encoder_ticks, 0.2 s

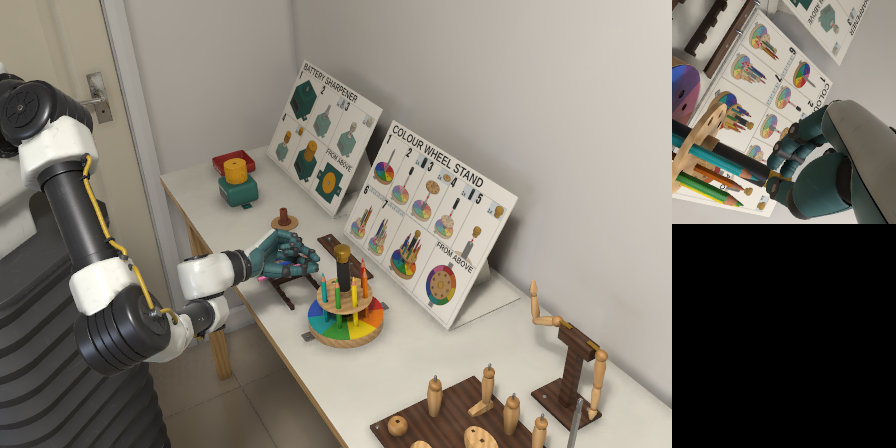R joints -47 39 110 -76 -47 40, 276 -459 961, 36 -91 -22, 93 37 0, 4, tips 15 37 124, 24 56 125, 6 57 125, -10 40 66, -22 39 60. Torso joints 451. Base. Camera -662 -943 1746, 76 35 -55, 38 -92 -5
1513,2497,3297,1189,1517,2507,4,15,37,124,24,56,125,6,57,125,-10,40,66,-22,39,60,451,0,0,2048

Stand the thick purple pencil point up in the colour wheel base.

1515,2488,3324,1231,1531,2458,4,15,37,124,24,56,125,6,56,125,-10,40,67,-21,39,60,451,0,0,2048
